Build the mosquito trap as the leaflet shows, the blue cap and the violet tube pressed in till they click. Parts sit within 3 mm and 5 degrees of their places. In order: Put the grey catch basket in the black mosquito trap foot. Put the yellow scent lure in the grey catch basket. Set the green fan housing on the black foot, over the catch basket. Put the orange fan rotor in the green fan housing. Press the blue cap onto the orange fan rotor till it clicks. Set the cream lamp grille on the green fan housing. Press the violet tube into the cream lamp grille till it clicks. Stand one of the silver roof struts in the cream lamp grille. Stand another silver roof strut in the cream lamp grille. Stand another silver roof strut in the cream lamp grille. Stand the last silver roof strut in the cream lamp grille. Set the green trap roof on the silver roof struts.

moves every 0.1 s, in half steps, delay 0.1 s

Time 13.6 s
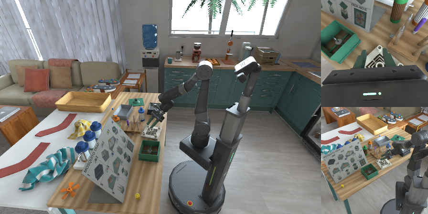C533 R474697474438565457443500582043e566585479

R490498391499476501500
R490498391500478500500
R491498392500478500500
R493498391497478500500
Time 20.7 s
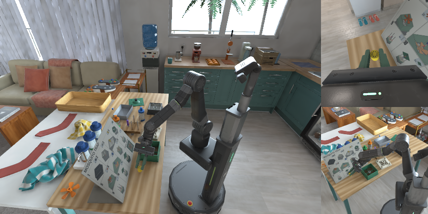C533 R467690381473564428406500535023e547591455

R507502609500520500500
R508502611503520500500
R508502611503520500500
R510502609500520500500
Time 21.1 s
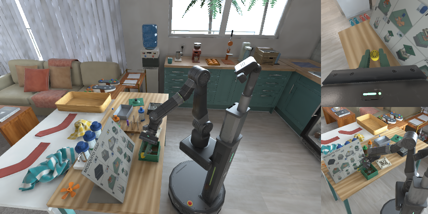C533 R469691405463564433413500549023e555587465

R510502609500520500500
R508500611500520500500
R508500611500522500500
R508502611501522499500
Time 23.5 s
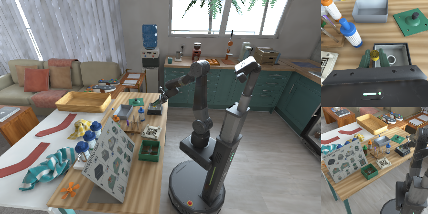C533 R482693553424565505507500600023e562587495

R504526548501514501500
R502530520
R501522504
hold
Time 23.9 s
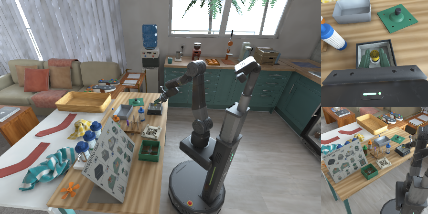C533 R483699565425564513517500598023e558590503

hold
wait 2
R500500497
R500500494
hold
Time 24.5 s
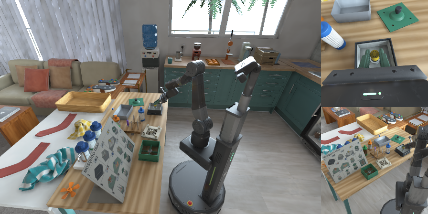C533 R483700565425564513517500598023e558590504

hold
hold
R500504500499500499500
R500512500
R501514499
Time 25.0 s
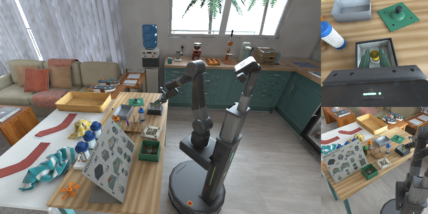C533 R483700565425565513517500598023e557590504

R501514499
R501512499
R501510499
hold
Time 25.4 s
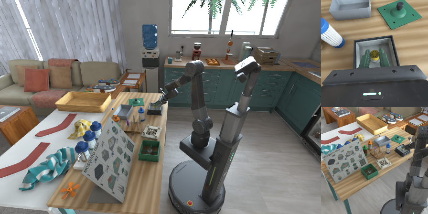C533 R483704565425565513517500598023e556591506

hold
hold
R500504500
R500508500
R501508499
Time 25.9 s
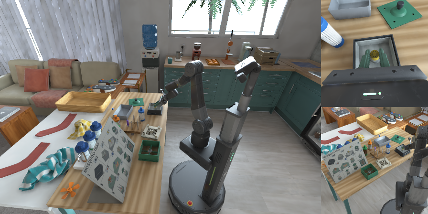C533 R483705565425565513517500598023e555592507

R501508499501500501514
hold
hold
hold
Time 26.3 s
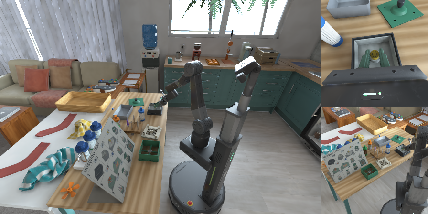C533 R483707565425564513517500598023e555592509

hold
hold
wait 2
R500486497
R502472496500500500495
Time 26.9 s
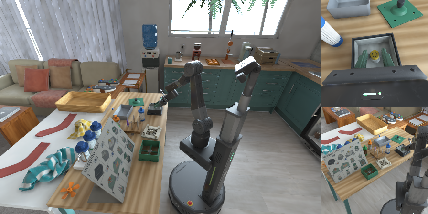C533 R483707565425564513517500598037e555592509

R502454490500498500500
R502444476500492500500
R503454448500484500500
R503474419500478500500
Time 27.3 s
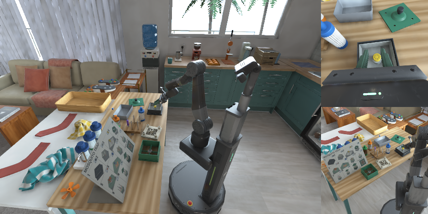C533 R483698562424564511515500599032e559589501

R504488402500472500500
R506492393500468500500
R507494391499466499497
R508494390500466497500
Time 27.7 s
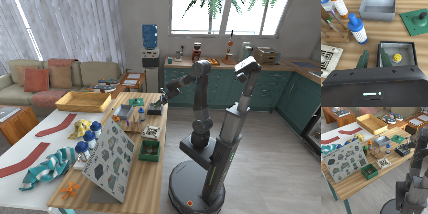C533 R483694542424564496495500600032e564586491

R508496390501466499500
R507496388500466500500
R507494391499466499500
R508494393499464499500
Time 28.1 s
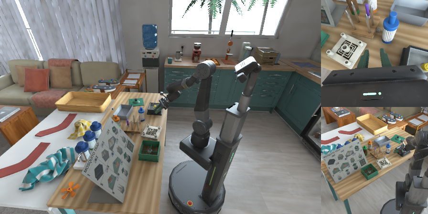C533 R485693518428565477470499595029e570585483

R508494393499464499500
R508496396500464500500
R510496397500464500500
R508494398499464499500
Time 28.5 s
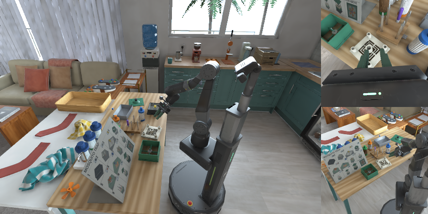C533 R487692494437566459445499584029e575584478

R508494401499464499500
R509496405500464500500
R511496407500464500500
R511496407500464500500
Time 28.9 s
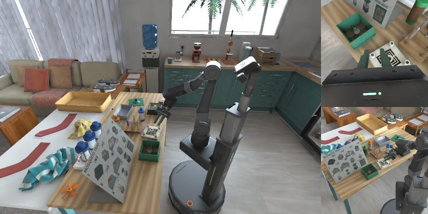C533 R489691472451567444425500566029e577584476

R509494408500464500500
R509494411499464499500
R509496411499464499500
R509496411500464500500
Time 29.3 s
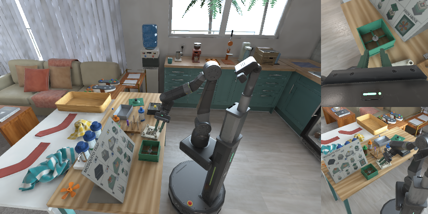C533 R491690452468567433410500543029e576584476

R509496417500466500500
R509500428499470501500
R506518448499478501500
R504536469500486500500
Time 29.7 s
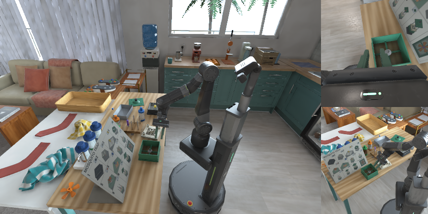C533 R494690433486568428402500519029e570585474

R502538487
R500528497
R501514501
R501504501
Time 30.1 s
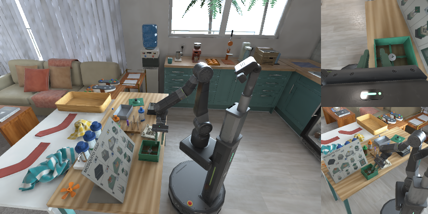C533 R494697429491568427401500513029e561586473

hold
hold
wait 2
R501500504
hold
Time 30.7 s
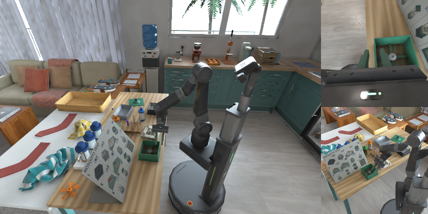C533 R494698429491568427401500513029e560586473

hold
hold
R500510497
R499522493
R499538490
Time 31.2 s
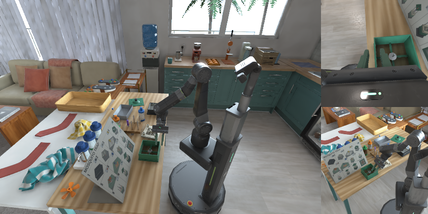C533 R494699429490568427401500513029e559586472

R500546489
R500540492
R501528499
R501514501
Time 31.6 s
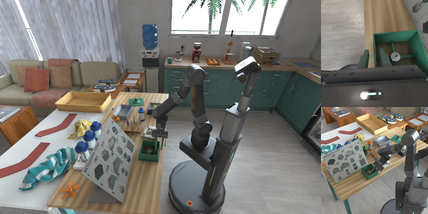C533 R493708426491568427401500513029e550588471

hold
hold
R501498501500500500493
hold
hold
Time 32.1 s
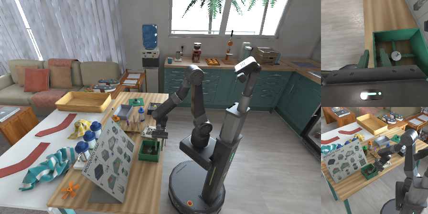C533 R493709427491568427401500513029e548589470

R501498501500500500493
hold
R501500501499500501494
hold
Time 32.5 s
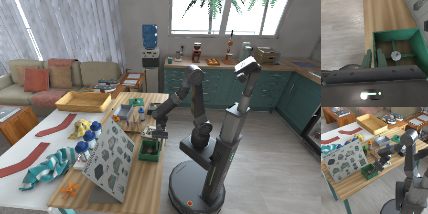C533 R493709427491568427401500513015e548589470

R501498501499500499497
hold
R501500501500500500497
hold
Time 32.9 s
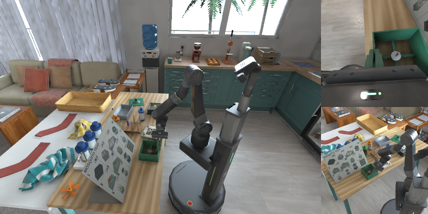C533 R493709427491567427401501513004e548589470

hold
R503498500500500500504
hold
hold
hold
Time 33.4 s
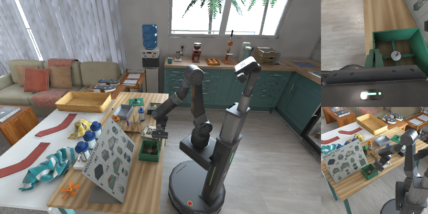C533 R494709427491567427401500513004e548589470

hold
hold
hold
R500486500
R500470500
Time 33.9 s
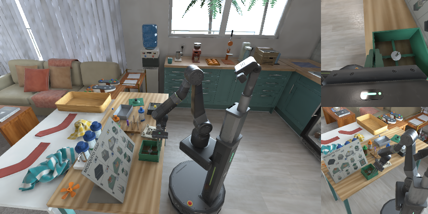C533 R494709427491567427401500513004e548589470

R500446503
R501424507
R497408514499504501500
R489402524499510501500
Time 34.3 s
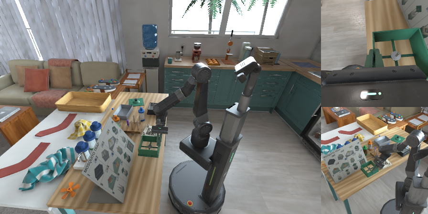C533 R493696427491567427401500513004e559586472

R481408541500516500500
R475418555500522500500
R467434570499528501500
R461448581500532503500
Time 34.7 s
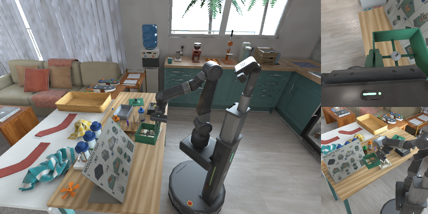C533 R488676437480567429404501527004e576584475

R458464587501534501500
R457476588500536500500
R458484589500536500500
R462488591501536501500
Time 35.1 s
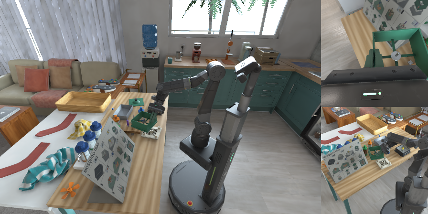C533 R479669456462567436414501552004e582584475

R467490593501536501500
R471490594501536501500
R478490596501536501500
R483488596501536501500
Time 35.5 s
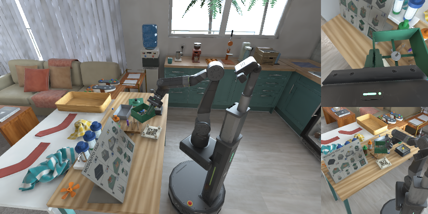C533 R472667477446567449432501573004e581584475

R490488597501536501500
R495488599501536501500
R502490600500536500500
R507490601500534500500
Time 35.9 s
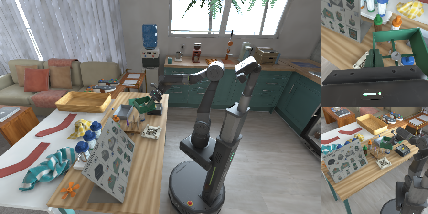C533 R470664499434567466454500589004e581584474

R512490602501534501500
R517490605503536500500
R521496604503536500500
R523506602501536501500
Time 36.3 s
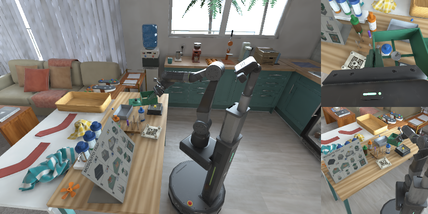C533 R474661522428567484479501598004e581584474

R523524600500534500500
R523544594501532499500
R519568575501526499500
R514584556503520500500
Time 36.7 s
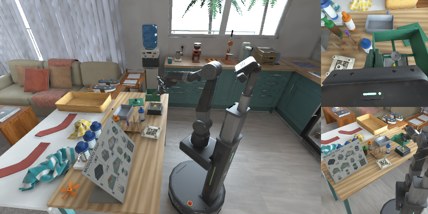C533 R479668543426567502504501600004e577584477

R508588534503512500500
R505582517500506500500
R504560507
R503536500
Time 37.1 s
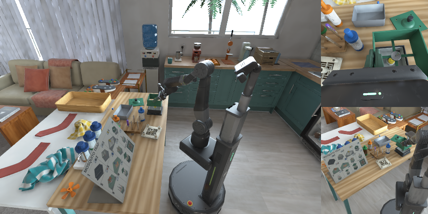C533 R480686549426567508512501599004e567585486

R503516497
R501504499
hold
hold
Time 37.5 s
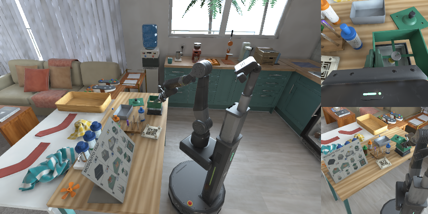C533 R480690549426567508512501599004e565586489

hold
hold
R500498497
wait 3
R500504500500500497500
R500510503497502494500
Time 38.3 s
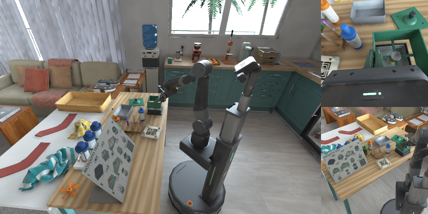C533 R480690549426567508512501599004e565586489

R497514503494502494500
R497514503496500496500
R500512500
R503508497
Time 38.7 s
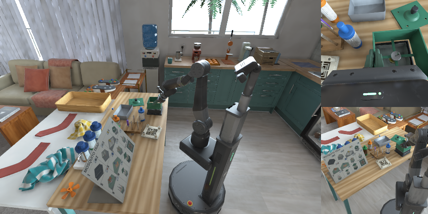C533 R479693550429570507513503599004e562587491

R504506496
R504504496501500501500
R504506496506500506500
R504510496508500506500
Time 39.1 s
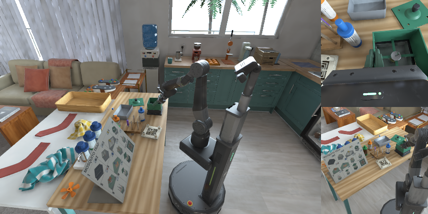C533 R480695549429570507513503599004e562587492

R503510497506500503500
R501508499
R501504501501500501500
hold
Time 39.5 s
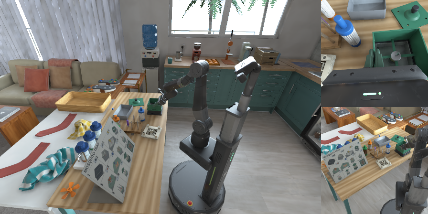C533 R480697549427568509512500599004e561587493

hold
R501498499
R501498499500500500514
hold
hold
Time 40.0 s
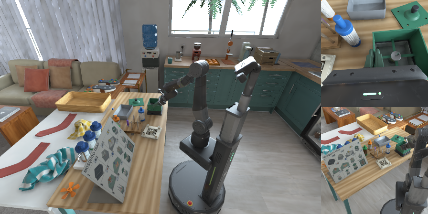C533 R480697549427567509513500599004e561587493

hold
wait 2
R500496500
R500486500e500488500
R501472499e499472501
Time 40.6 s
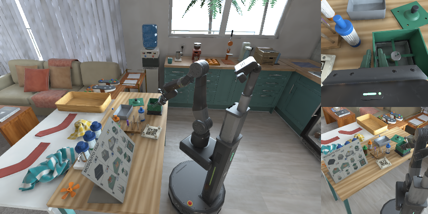C533 R480697549427567509513500599018e561587493

R501460499e500460500
R501452499e503458494
R501452499e503458494
R501454499e503458497
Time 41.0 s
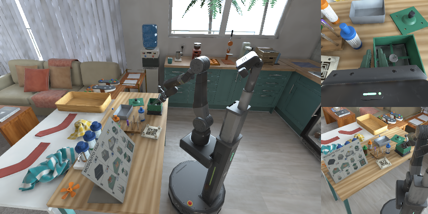C533 R480689549427567509513500599018e562580493

R500458500e500460500
R500460500e499460501
R500458500e500460500
R501460499e500460500
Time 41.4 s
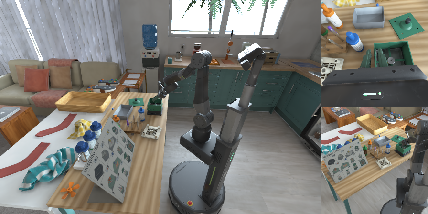C533 R480679549427567509513500599018e562570492

R501462499e500460500
R501462499e499460501
R500460500e499460501
R501464499e497460503
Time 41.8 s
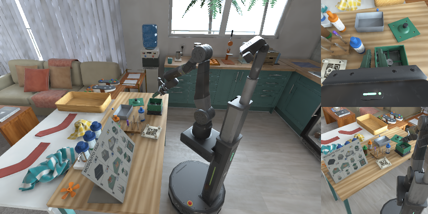C533 R480670549427567509513500599018e562561492

R501474499e493464507
Re494480506
hold
hold
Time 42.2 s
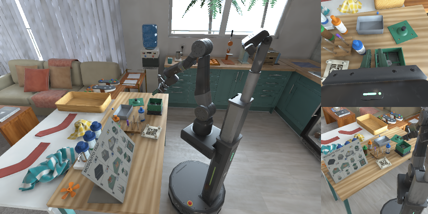C533 R480665549427567509513500599018e561554494

hold
hold
R503486497500498500522
R507470493
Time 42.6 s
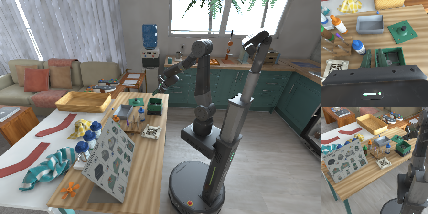C533 R480665549427567509513500599018e561555493

R514444486500498500500
R519424482500496500500
R522408477500494500500
R523404475501494499500
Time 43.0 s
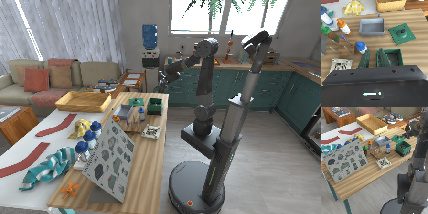C533 R483654547427567508510500599036e569553485

R522408477501494499500
R519416482499494499500
R513440488
R507464493500498500500
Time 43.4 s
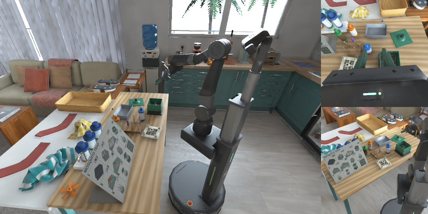C533 R488634542427568505506499600040e581552472

R504484496
R501494499
hold
hold
